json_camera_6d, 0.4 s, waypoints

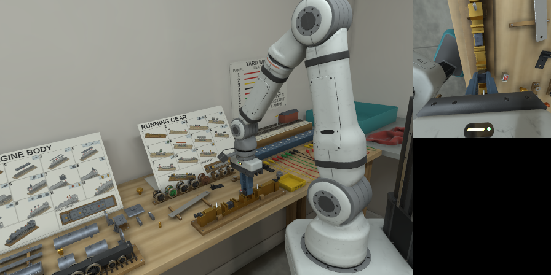R 139 179 913, 9 94 32, -54 -23 81, 17. Base. Camera 1403, -9 -94 -33
{"arm": {"position": [0.139, 0.179, 0.913], "rotation": [-0.839, 0.245, -0.486, -0.537, -0.228, 0.812], "gripper": 0.017}, "base": [0.000, 0.000, 0.000]}

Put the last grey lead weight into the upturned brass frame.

{"arm": {"position": [0.139, 0.184, 0.915], "rotation": [-0.839, 0.245, -0.486, -0.537, -0.229, 0.812], "gripper": 0.000}, "base": [0.000, 0.000, 0.000]}
